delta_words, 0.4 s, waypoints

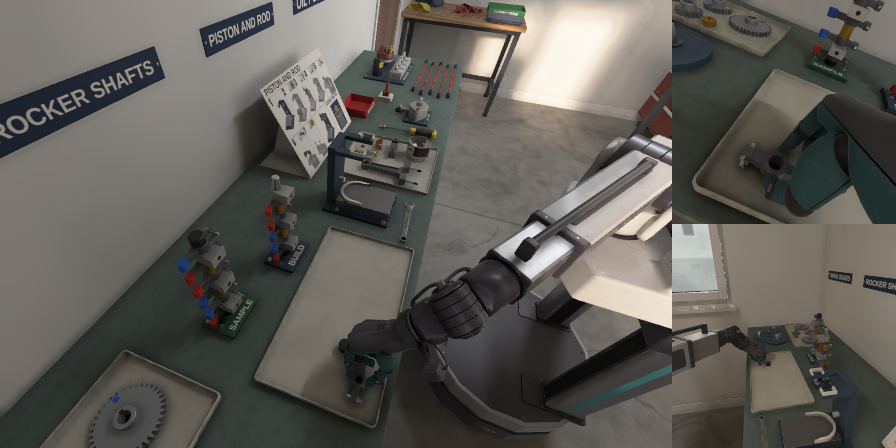R 67 602 189, -13 93 -34, -93 0 36, 8, tips 15 27 121, 15 65 122, 6 35 83, -8 31 76, -17 31 67. Base. Camera 624, 3 72 69, 100 -4 0

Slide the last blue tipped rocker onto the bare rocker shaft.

R left 2 up 15 away 3 ccw 1 close 8t501506499i501494499m500498494r500498494l502499494 B500500500
